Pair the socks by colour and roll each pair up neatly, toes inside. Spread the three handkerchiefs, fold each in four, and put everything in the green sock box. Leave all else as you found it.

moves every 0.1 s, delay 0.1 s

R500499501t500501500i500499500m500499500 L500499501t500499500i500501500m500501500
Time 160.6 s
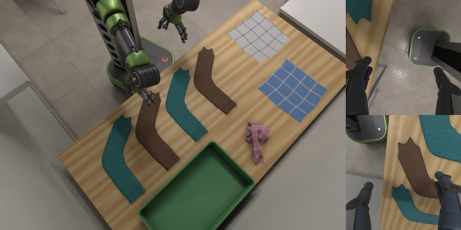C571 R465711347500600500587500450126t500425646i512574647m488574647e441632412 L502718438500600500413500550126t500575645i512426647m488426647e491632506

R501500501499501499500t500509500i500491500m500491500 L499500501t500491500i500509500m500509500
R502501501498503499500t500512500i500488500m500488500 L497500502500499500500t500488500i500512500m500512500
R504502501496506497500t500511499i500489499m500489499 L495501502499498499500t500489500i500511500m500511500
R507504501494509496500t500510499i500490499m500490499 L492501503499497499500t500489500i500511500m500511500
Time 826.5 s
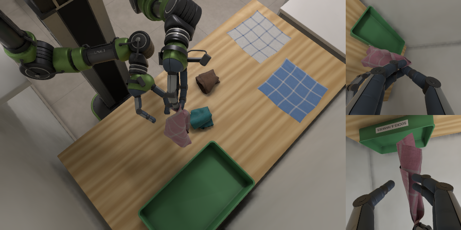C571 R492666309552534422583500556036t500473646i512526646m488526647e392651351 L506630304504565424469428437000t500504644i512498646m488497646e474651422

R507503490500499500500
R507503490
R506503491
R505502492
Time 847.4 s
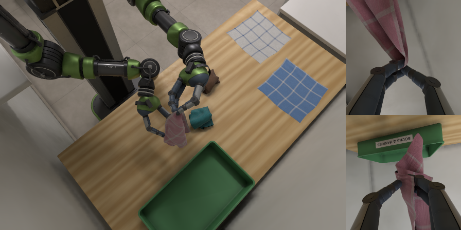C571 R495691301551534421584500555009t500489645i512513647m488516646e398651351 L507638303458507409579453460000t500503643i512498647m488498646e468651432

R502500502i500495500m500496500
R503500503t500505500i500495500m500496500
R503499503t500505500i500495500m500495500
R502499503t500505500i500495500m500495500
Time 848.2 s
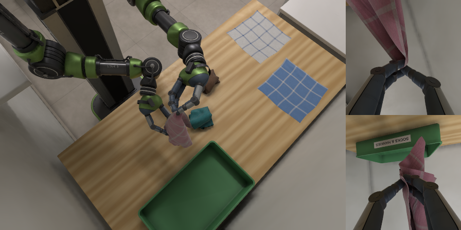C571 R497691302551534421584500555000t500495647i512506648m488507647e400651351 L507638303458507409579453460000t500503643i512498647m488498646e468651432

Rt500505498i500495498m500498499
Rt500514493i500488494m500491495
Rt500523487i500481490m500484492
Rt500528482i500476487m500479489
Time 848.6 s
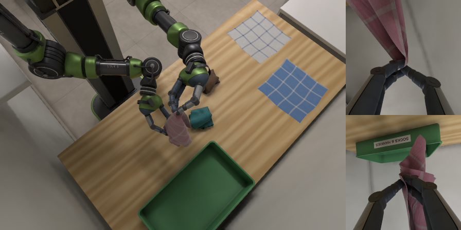C571 R497691302551534421584500555000t500496647i512505648m488506647e400651351 L507638303458507409579453460000t500503643i512498647m488498646e468651432

hold
hold
hold
hold
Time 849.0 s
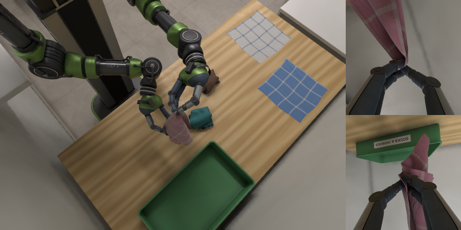C571 R497691302551534421584500555000t500497646i512504648m488505647e400651351 L507638303458507409579453460000t500503643i512498647m488498646e468651432

hold
hold
hold
hold
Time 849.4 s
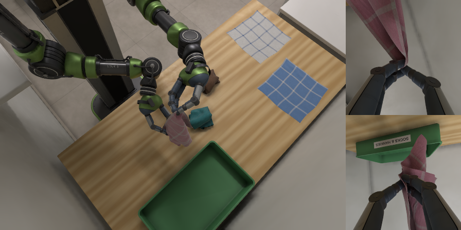C571 R497691302551534421584500555000t500497646i512504648m488505647e400651351 L507638303458507409579453460000t500503643i512498647m488498646e468651432

hold
hold
hold
R498499498500498501500 L500500501500501499500
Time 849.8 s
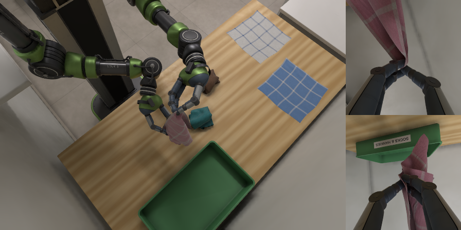C571 R497691302551534421584500555000t500497646i512504648m488505647e400651351 L507638303458507409579453460000t500503643i512498647m488498646e468651432

R496498495500497503500 L502500501501501497500
R493497491500494505500 L504500502502502496500
R491496488500493507500 L505501502502502495500
R489495486500491508500 L506502502502503494500
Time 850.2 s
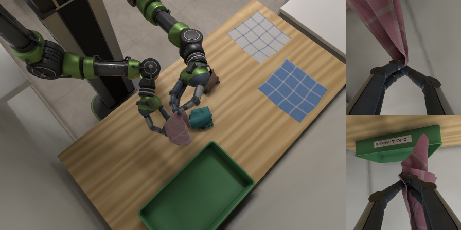C571 R497690301553536423582502557000t500497646i512504648m488505647e398651351 L507639303457509410577452459000t500503643i512498647m488498646e468651431

R489494485500491509500 L506503502503503493500
R489494484500490509500 L506503502503503492500
R489493484500490510500 L506504502504503492500
R490493484500490510500 L507504502503503492500
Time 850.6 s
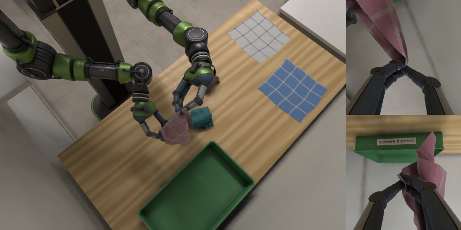C571 R493689295557543430573511567000t500497646i512504648m488505647e388651351 L510640304455516412571447454000t500503643i512498646m488497646e470651428

R490492485500490510500 L507504502503503493500
R491492485500490509500 L507505502503503493500
R490491485500490509500 L506505501503503493500
R491491485500490510500 L505505500503504492500
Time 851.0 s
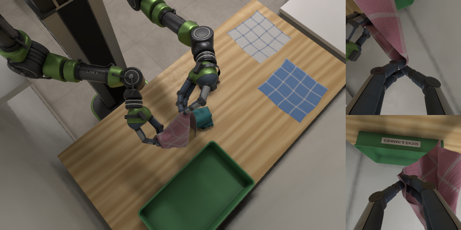C571 R490686290560550438563519575000t500497646i512503648m488505647e383650352 L512642304453523414565443450000t500503643i512498646m488497646e472651426

R491491486500490510500 L505506500503503492500
R492491486500489510500 L505506501504503492500
R492491486500490509500 L504506501504503493500
R492490486500490509500 L504506500503503492500
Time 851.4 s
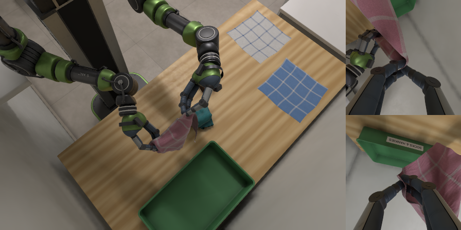C571 R487684285561558446550525583000t500497646i512503647m488505647e379650354 L514644304453530417557439445000t500503643i512498646m488497646e474651424

R493489487500490509500 L504507500503503492500
R493489487500490510500 L504507500503503492500
R494489487500490510500 L504507499503503493500
R494489487500490510500 L503507499503504493500
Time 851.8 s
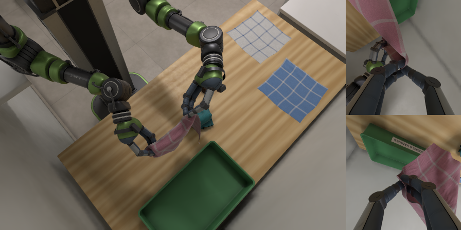C571 R485681281560564452539529587000t500497646i512503647m488505647e379650356 L516647304453537420550437441000t500504643i512498646m488497646e476651422

R494489487500490510500 L503508499503504493500
R494489487500490510500 L502508499503504492500
R495489488500490510500 L502508499503503492500
R495488488501490510500 L502508499503503492500
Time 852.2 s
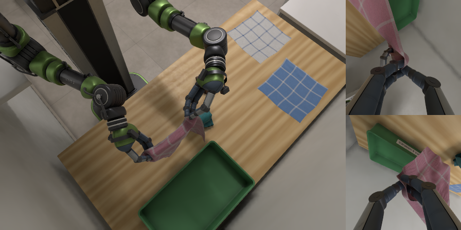C571 R483678276557571459524532591000t500497646i512502647m488505647e380650357 L517650303453543423542435437000t500504643i512498646m488497646e478651420

R495488488501490510500 L502509499504503493500
R495487488501489510500 L502509498504503493500
R496488489500489510500 L502509498503503493500
R496487489500489510500 L501509497503503492500
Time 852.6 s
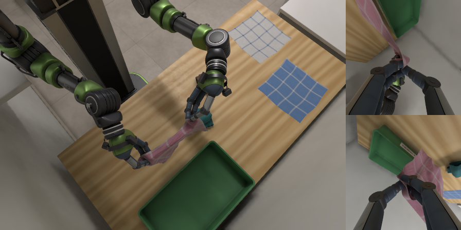C571 R482674271552579468507533594000t500497646i512502647m488505647e385651355 L518653302454551427533434432000t500504643i512498646m488497646e480650417

R496488489500490510500 L501509497503503492500
R497487489500490510500 L500510497503503492500
R497487490500490510500 L500510497503503493500
R497486490500490510500 L500510497503503493500
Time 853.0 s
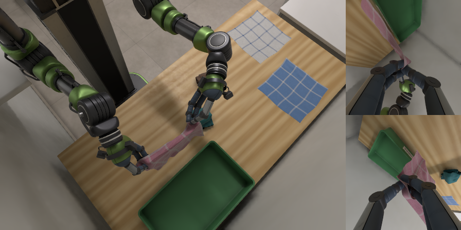C571 R480670268546585474492533594000t500497646i512502647m488505647e390651352 L519657301457558431525434429000t500504643i512499646m488497646e481650416

R498486491501490510500 L500510497503503492500
R498486491501490509500 L499511497503503492500
R499487492501491509500 L498510496503503493500
R499489494500492507500 L498508497502503495500
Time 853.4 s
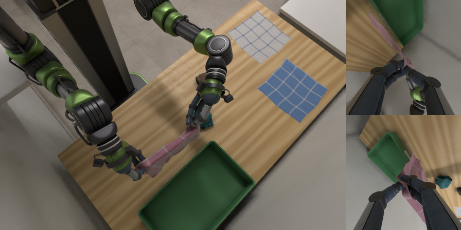C571 R480666264539590480477530592000t500497646i512502647m488505647e396651347 L519661300460564435516435426000t500504643i512499646m488497646e482650414

R499491495500494506500 L499506498502502496500
hold
hold
hold
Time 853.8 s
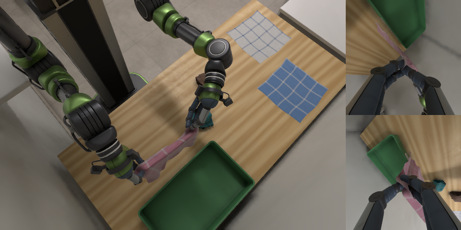C571 R480663263534592483469528591000t500497646i512502647m488505647e398650344 L519663299461567437512436424000t500504643i512499646m488497646e483649413

hold
hold
hold
hold
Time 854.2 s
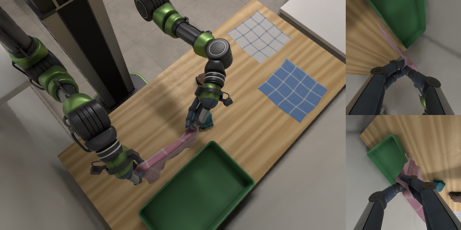C571 R479663263534593483469528591000t500497646i512502647m488505647e398650344 L519663299461567437512436424000t500504643i512499646m488497646e483649413

hold
hold
R502502498 L502502498
R505505494 L505505494500500499500
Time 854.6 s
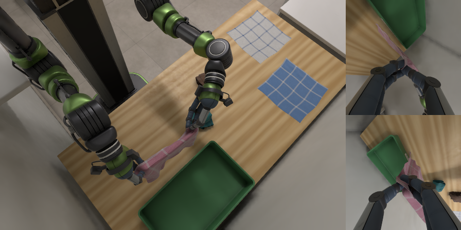C571 R480663263534593483469528591000t500497646i512502647m488505647e398650344 L519663299461567437512436424000t500504643i512499646m488497646e483649413

R509509490 L509510491
R510513488499500500500 L510513489500500498500
R510516489 L510517490
R507519492 L507519492500500498500
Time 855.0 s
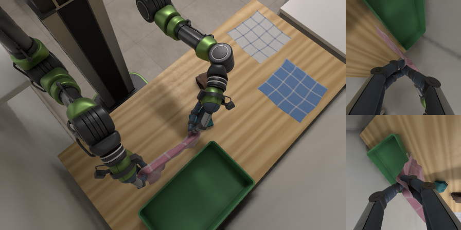C571 R483667259534593483469528591000t500497646i512502647m488505647e401650342 L522667296462568437511436424000t500504643i512499646m488497646e486649410

R503521497499500499500 L503521497500500497500
R499523501498500499500 L499523501500500497500
R496524504 L496524504500500496500
R494524506 L495523506
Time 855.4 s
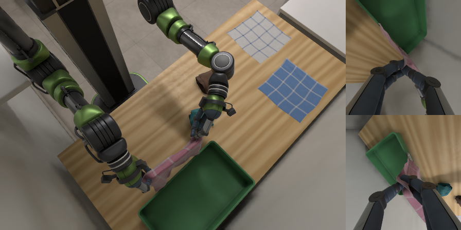C571 R484673257534592482469529590000t500497646i512502647m488505647e400650342 L523674294463568437509435424000t500504643i512499646m488497646e486648409

R492521509498500499500 L492521508501500496500
R489519512 L489518511501500496500
R486517515 L486516514501500496500
R484515517498500500500 L484515517500500496500
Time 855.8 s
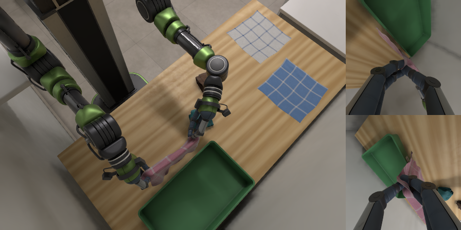C571 R482681260535592480469531590000t500497646i512502647m488505647e396651346 L521681296466570438507436424000t500504643i512499646m488497646e484649412

R483514518 L483514518500500496500
R484514518498499500500 L483515518500500496500
R484514517 L484515517500500497500
R485515516499500499500 L484515516500500497500
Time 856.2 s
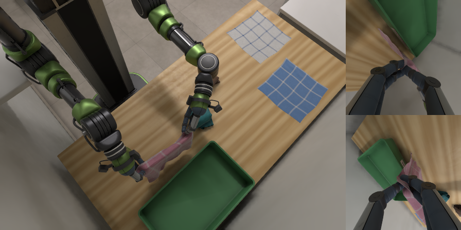C571 R476686265535591478469533589000t500497646i512502647m488505647e389651353 L516687302469572438504436424000t500504643i512499646m488497646e479650418

R485516516499500499500 L484515516501500497500
R485516516498500499500 L484515516501500497500
R484516517 L485514516500500496500
R485515516 L485515516500500497500
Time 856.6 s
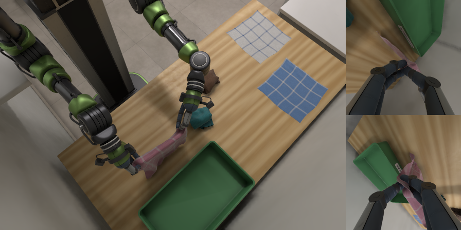C571 R472692271536591477469535589000t500498646i512502647m488505647e383650358 L511692307472574438502436423000t500504643i512499646m488497646e474651423

R485515516499500500500 L485515516500500497500
R485516515498500500500 L485516515501500497500
R485517515 L485517515501501496500
R486517515 L485517515500501496500
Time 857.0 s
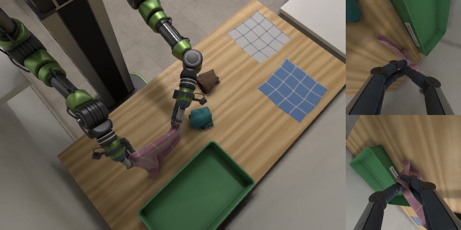C571 R466698276536590475469536588000t500498646i512502647m488505647e376649365 L505698313475575439499436423000t500504643i512499646m488497646e469651430

R486517515499500499500 L486517515500500496500
R486517515499500499500 L486517515500500497500
R486517515498500499500 L486517515501500497500
R486517515 L486517515501500497500
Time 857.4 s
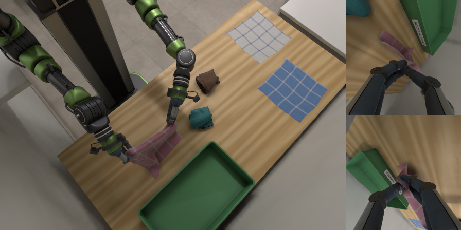C571 R461704281537589474470538587000t500498645i512502647m488505647e371647368 L501704318478576439496437423000t500504643i512499646m488497646e466650435

R486518515 L486517515500500497500
R486518515499500500500 L486518515500500496500
R486518515498500499500 L486518514500500496500
R486518515 L486518514501500496500
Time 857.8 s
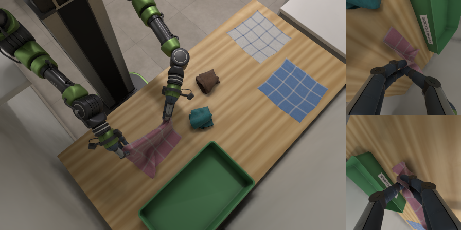C571 R457709286537589473470539587000t500498645i512502647m488505647e368646371 L497709322481577439494437423000t500504643i512499646m488497646e464650438

R486518515498499499500 L486517514500500496500
R487517515 L486518515501500496500
R487518515498500500500 L486518515500500496500
R487518514 L486518514501500496500
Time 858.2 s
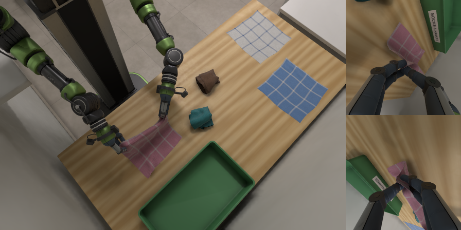C571 R453715290538588471470541586000t500498645i512502647m488505647e364644373 L492716327485578439491438422000t500504643i512499646m488497646e462649443

R486518514498500500500 L486517514500500496500
R486518514 L486517514500500496500
R487518515498500499500 L486518515500500496500
R487518515498500499500 L486518514501500496500
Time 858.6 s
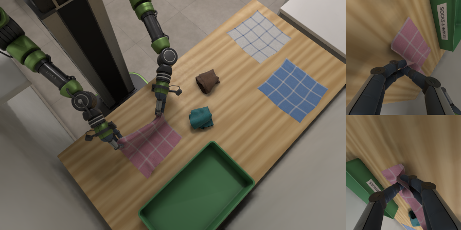C571 R448722296538587469470543585000t500498645i512502647m488505647e360642374 L487723332489579440488439422000t500504643i512499646m488497646e461648448

R487518515498500499500 L487518514501500496500
R486517514498500499500 L486517514501501495500
R487517514498500499500 L486517515501501495500
R486517514 L485517514500500495500
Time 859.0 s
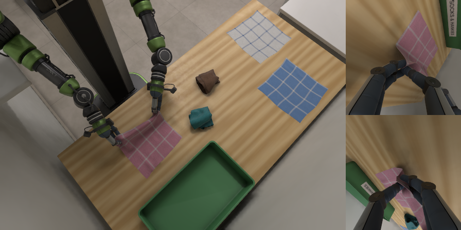C571 R443729301539586467470545584000t500498645i512502647m488505647e356641374 L482729337493580441484440421000t500504643i512499646m488497646e462647451

R486516514498500500500 L486516514500500495500
R487514514498500500500 L487514514500500496500
R489511512 L489511512501500497500
R491508509 L491508509501500498500
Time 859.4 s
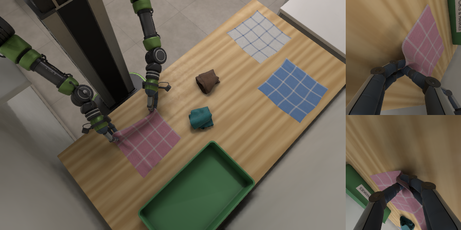C571 R439733305539585465471547583000t500498645i512502647m488505647e354640372 L478734341497580441481441421000t500504643i512499646m488497646e464646453

R495505505 L495505505
hold
hold
hold
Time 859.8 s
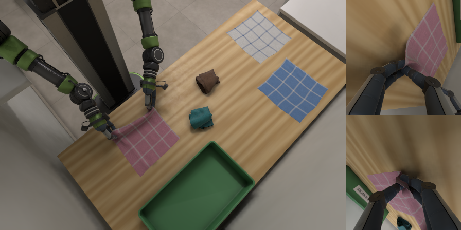C571 R437736307539585465471548583000t500498645i512502647m488505647e352640370 L476736344498581441480442421000t500504643i512499646m488497646e465646455

hold
hold
L500500499
L500500498
hold
L500500499
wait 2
R499500500t500521486i500483490m500484491 L499500500501499500500t500483490i500515491m500515491
R498500501501500501500t500504494i500499496m500498496 L498500501502499500500t500498497i500500497m500500497
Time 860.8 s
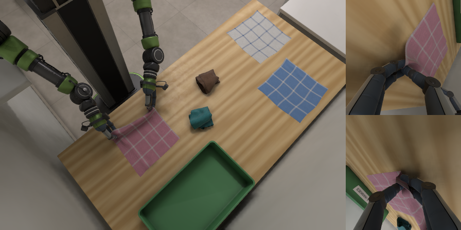C571 R437736307539585465471548583000t500498645i512502647m488505647e352640370 L476736343498581441480442421000t500504643i512499646m488497646e465646455

R497501502t500486499i500512499m500513499 L497500502503498500500t500516502i500488500m500484500
R496501502502500502500t500480501i500518500m500518501 L497500502504497501500t500519502i500482500
R496501503502500503500t500477502i500519501m500521502 L496500503505497501500t500523503i500477501m500480502
R495500503503500503500t500485501i500516501m500512501 L496500503505496501500t500513501i500485501m500488501
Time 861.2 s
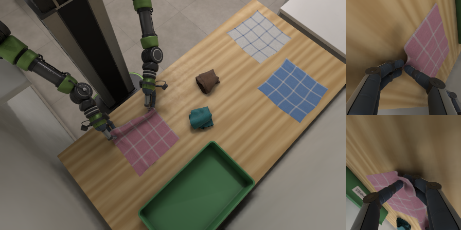C571 R437736308538586466470546583008t500487644i512511645m488514646e351640370 L476736344499583444482444419010t500515644i512489646m488487646e466646456

R495500503503500503500t500494500i500509500m500505500 L495500504506496501500t500505500
R495500503503500503500i500504500 L496500504506495502500i500498500
R496500504503500504500 L496500505506495502500t500499500
R496500505503500504500 L496499506506495502500
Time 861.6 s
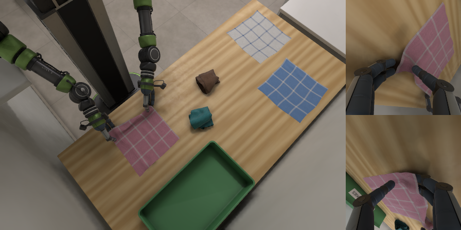C571 R435736309535589469468542585035t500474645i512525646m488525647e350639371 L474736346500587450488450414035t500527645i512475646m488475647e469645458

R495499504503500504500 L497499506506495502500
R495499504504500504500 L496499506507494502500
R494499504504500504500 L495500507508494502500
R495499505504500504500 L495499506508493502500
